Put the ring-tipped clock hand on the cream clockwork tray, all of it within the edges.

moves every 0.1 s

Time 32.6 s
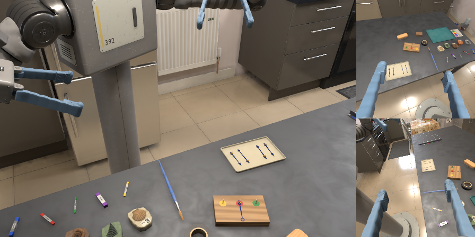C537 R443587397581544537540504408124e342617407 L533571458499564423400503504124e576579560

R500500500500500500460 L500500500500500500460
R507504497500502501460 L500505494501500500460
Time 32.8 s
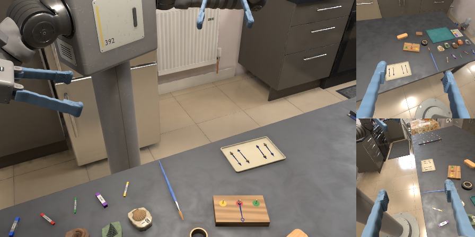C537 R443587397581544537540504408124e342617407 L533571458499564423400503504124e576579560

R517510492500505503460 L501514485501500500460
R530518486500509505500 L502525473503500500500
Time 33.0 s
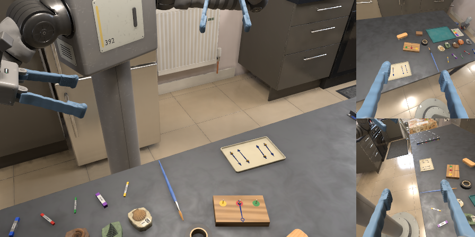C537 R447589396582546535537505407095e342616407 L533574455499565424400503504095e576580559

R541525480500513506460 L503534463503499500460
R547530477499515507460 L503539457504499500460
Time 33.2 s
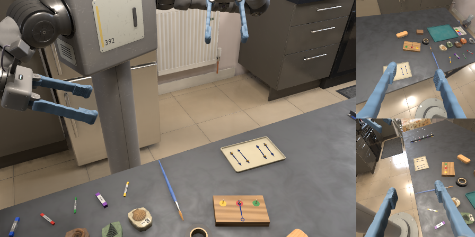C537 R454594392582549529530506405084e343615404 L534580449499567425400503504084e577582554

R551532474499516507460 L504542455504499501460
R551532474499517508460e515484474 L504543454504499500460
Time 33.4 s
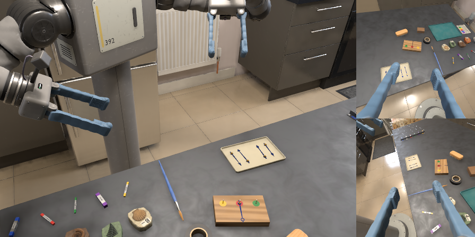C537 R463599388582553522521507403063e344612400 L534587441499569427400502503058e577585548

R551532474499517508460 L504544454504499500460
R551532474499517508465 L503544454504499500468
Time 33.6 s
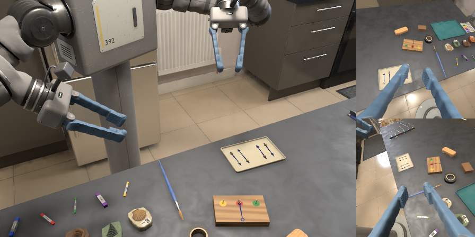C537 R472605384580558514511508401029e348609395 L535595433499571429400502503025e576588542

R551533474499517507500e535493470 L503544454504499500500
R551533474499518507500e545506473 L504543454504499500500
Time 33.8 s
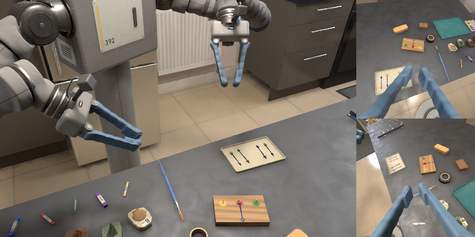C537 R480610379579562506502508400014e353606389 L536602425499573431400502503014e575591535

R551533475499518507500e554515477 L504543453504499500500
R551533475499517507500e559518480 L504543454504499500500
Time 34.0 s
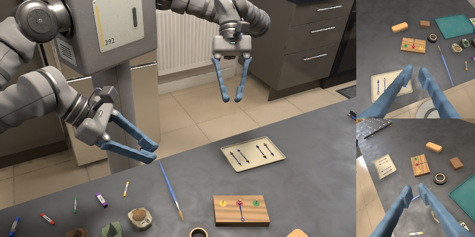C537 R489616375576565498491507401014e362609385 L536610417499575433400501502014e573594529

R551533475499517508500e562519484 L504544454504499500500
R551534475499517508500 L503544454504499500500
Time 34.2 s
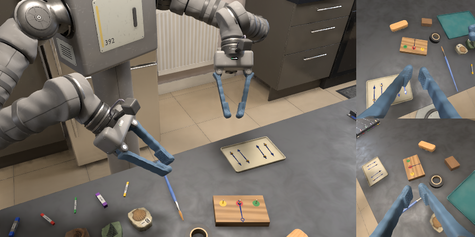C537 R497622371572569491482507402014e372612382 L537617409500576436400501502014e571597523

R551534476499517508500 L504544454504499500500
R550535476499517508500 L504544454504499500500
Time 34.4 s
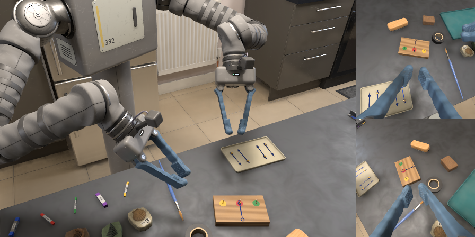C537 R506628366568572484472505404014e383614381 L537625401500578438400501501014e568600517

R550535477500517508500e561499491 L504544455504499500500
R546533479499516508500e554488489 L503541458504499500500e483506467
